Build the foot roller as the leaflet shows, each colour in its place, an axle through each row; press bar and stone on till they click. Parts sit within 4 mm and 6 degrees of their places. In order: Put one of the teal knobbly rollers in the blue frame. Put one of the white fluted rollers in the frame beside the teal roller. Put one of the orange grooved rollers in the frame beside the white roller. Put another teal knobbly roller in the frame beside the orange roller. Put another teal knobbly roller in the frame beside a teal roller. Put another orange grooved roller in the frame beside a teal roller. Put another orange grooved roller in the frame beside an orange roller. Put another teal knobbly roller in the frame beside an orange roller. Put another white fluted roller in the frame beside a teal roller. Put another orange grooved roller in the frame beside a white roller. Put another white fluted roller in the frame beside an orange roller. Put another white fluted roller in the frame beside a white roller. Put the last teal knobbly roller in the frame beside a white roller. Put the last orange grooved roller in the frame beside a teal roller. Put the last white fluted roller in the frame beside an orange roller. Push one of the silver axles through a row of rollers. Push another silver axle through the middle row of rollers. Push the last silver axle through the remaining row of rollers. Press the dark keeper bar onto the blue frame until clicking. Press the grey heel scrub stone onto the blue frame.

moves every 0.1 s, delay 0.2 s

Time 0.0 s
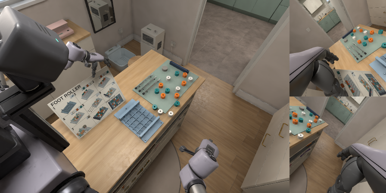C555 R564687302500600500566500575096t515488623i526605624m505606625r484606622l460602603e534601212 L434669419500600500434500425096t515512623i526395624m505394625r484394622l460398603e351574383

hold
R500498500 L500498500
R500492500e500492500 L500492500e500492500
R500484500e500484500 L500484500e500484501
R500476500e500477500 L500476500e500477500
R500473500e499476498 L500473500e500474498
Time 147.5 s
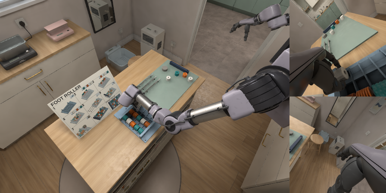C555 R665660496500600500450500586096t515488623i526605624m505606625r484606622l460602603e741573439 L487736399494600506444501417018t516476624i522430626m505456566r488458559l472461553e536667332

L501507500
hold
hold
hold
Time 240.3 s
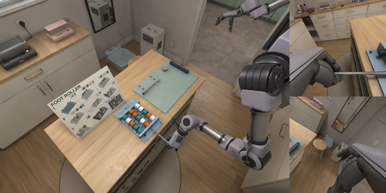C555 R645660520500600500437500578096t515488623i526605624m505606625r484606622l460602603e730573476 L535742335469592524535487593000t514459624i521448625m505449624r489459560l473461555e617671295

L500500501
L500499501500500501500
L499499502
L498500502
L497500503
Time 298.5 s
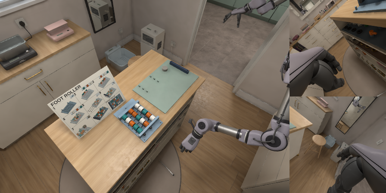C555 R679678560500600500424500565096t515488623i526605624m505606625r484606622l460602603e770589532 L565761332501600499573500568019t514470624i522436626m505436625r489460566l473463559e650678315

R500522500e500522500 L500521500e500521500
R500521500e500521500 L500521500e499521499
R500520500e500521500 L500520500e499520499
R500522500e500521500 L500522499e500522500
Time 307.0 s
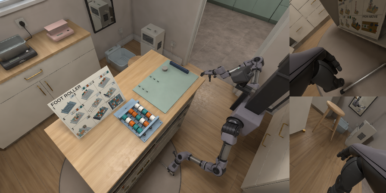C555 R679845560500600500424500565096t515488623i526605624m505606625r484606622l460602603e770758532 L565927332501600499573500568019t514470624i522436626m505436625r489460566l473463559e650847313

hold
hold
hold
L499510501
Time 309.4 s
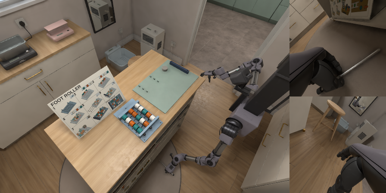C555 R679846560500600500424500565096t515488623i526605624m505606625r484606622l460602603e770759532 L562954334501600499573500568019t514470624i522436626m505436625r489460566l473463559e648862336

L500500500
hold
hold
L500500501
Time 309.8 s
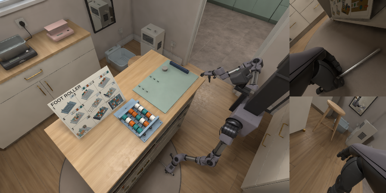C555 R679846560500600500424500565096t515488623i526605624m505606625r484606622l460602603e770759532 L562954334501600499573500568019t514470624i522436626m505436625r489460566l473463559e648862336

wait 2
Lt501497500i500504500m500503500
Lt501495500i499506500m500505500
Li499507500m500505500
Lt500496500i499507499m500505500
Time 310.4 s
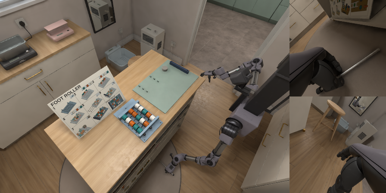C555 R679846560500600500424500565096t515488623i526605624m505606625r484606622l460602603e770759532 L562954334501600499573500568014t515468624i522439626m505439626r489460566l473463559e648862336

Lt500496500i499507499m500505500
Lt500496500i499506500m500506500
Lt500501500i500501500m500506500
Lt500496499i500503499m500501499
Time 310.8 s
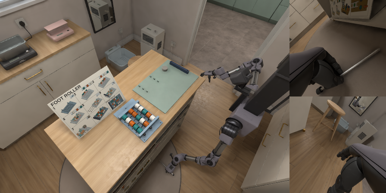C555 R679846560500600500424500565096t515488623i526605624m505606625r484606622l460602603e770759532 L562954334501600499573500568005t515465625i521445626m505445626r489460566l473463559e648862336

Lt501491497i500504498m500502498r500500497l500500498
Li500503498m500501498
Lt501490497i500505498m500503498r500500497l500500497
Lt501492498r500500497
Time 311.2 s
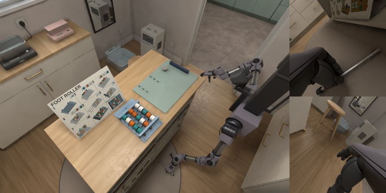C555 R679846560500600500424500565096t515488623i526605624m505606625r484606622l460602603e770759532 L562954334501600499573500568004t515464624i521446626m505445625r489460564l473463558e648862336

Ll500500498
Lm500503499r500500497l500500498
hold
Lt501493498r500499498l500499498
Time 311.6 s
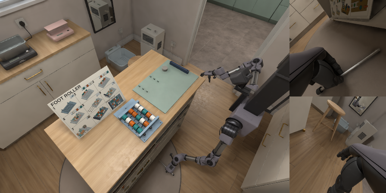C555 R679846560500600500424500565096t515488623i526605624m505606625r484606622l460602603e770759532 L562954334501600499573500568003t515464625i521446626m505446625r489460560l473463555e648862336

L500501500t500494499i500504499m500502500l500499499
Lt500495499r500499501l500499500
Li500503499m500501500r500500502l500500501
Lt501495499r500500503l500500502
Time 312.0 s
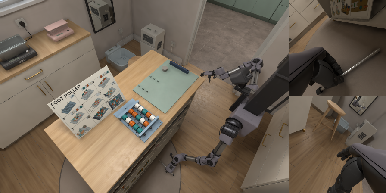C555 R679846560500600500424500565096t515488623i526605624m505606625r484606622l460602603e770759532 L562954334501600499573500568004t515464625i521446626m505446626r488459559l473462554e648862336

Lt501496499r500501502
L500502501r500501502l500500502
hold
Lr500500501
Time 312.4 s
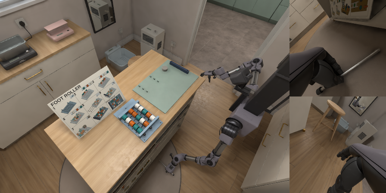C555 R679846560500600500424500565096t515488623i526605624m505606625r484606622l460602603e770759532 L562954334501600499573500568004t515465625i521446626m505446626r489460562l473462556e648863336

L501501500r500500501l500500501
hold
hold
Lt501495498
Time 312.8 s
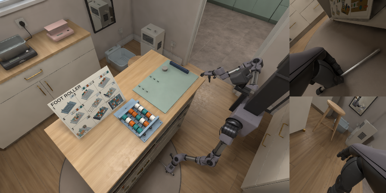C555 R679846560500600500424500565096t515488623i526605624m505606625r484606622l460602603e770759532 L562954334501600499573500568004t515465625i521446626m505446626r489460563l473462557e648862336

Lt501491497i500504498m500502498r500500499l500500499
Lt501490497r500499498l500500498
Lt501491498i500505499m500503499r500500497
Lr500500497l500500498
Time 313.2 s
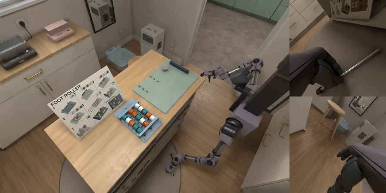C555 R679846560500600500424500565096t515488623i526605624m505606625r484606622l460602603e770759532 L562954334501600499573500568003t515464625i521446625m505445625r489459562l473462556e648863336

L500501500r500499497l500499498
hold
Ll500499498
hold
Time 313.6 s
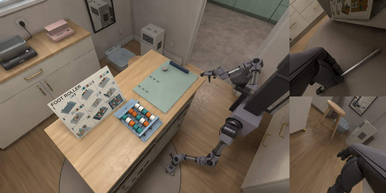C555 R679846560500600500424500565096t515488623i526605624m505606625r484606622l460602603e770759532 L562954334501600499573500568003t515464625i521446626m505446626r488458559l473461554e648862336

L500500500
L500499500
hold
L500497500
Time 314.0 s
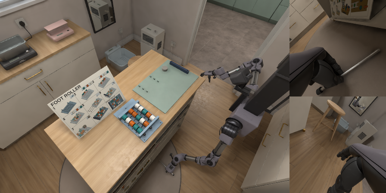C555 R679846560500600500424500565096t515488623i526605624m505606625r484606622l460602603e770759532 L562954334501600499573500568003t515464625i521446626m505446626r488458558l472460553e648862336

L500495500
L501493500
L502493499t500495499i500504499m500503499
L503491498t500496499m500502499
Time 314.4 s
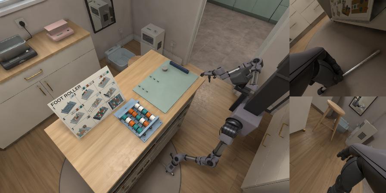C555 R679846560500600500424500565096t515488623i526605624m505606625r484606622l460602603e770759532 L562952334501600499573500568000t516459624i521448625m505448625r488458558l472460553e649862334

L503490497
L503491497t501495498i500504498m500502499
L501495498
hold
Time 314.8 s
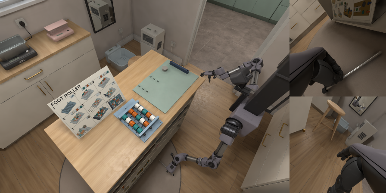C555 R679846560500600500424500565096t515488623i526605624m505606625r484606622l460602603e770759532 L563948333501600499573500568000t515459624i521449626m505450624r488458558l472460553e650860330

Lm500501500
Li500504499
Lt500501501i500496502m500503497
Lt500516503i502477504m500510484r500500501l500500501
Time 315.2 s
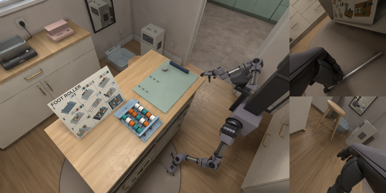C555 R679846560500600500424500565096t515488623i526605624m505606625r484606622l460602603e770759532 L563948333501600499573500568000t515459624i521448625m505450624r488458558l472460553e650860330

Lt498534503i503461502m500512466r500501503l500501502
Lt498539501i504460499m500504459r500501505l500501504
Lt501538496m500496469r500501506l500502506
Li502481496
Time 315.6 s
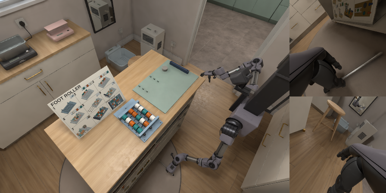C555 R679846560500600500424500565096t515488623i526605624m505606625r484606622l460602603e770759532 L563948333501600499573500568035t514489627i524414629m505462590r489459561l473461555e650860330

Lt501513497
hold
hold
hold
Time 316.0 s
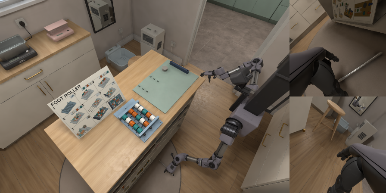C555 R679846560500600500424500565096t515488623i526605624m505606625r484606622l460602603e770759532 L563948333501600499573500568071t515512623i526397625m505457575r489460566l473463559e650860330

L500501500t500498501i500502501
L499502500t500495501i500505500
L498503501t500491501i499508500
L498504501t500489501i499509500
L499504501t500488501i499510497
L499503501501500501500i499510493
